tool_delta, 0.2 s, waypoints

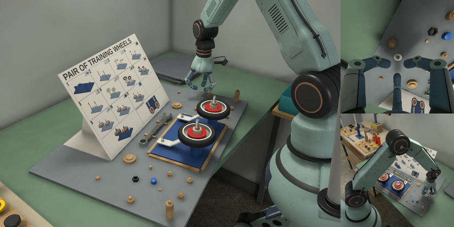R 131 587 1129, 0 100 1, -37 1 -93, 32, tips 0 -24 132, 21 12 132, -21 12 132. Base. Camera 644, 0 53 85, 100 0 0

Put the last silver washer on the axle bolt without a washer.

R500501526500500500499t500500500i500500500m501500500 B500500500
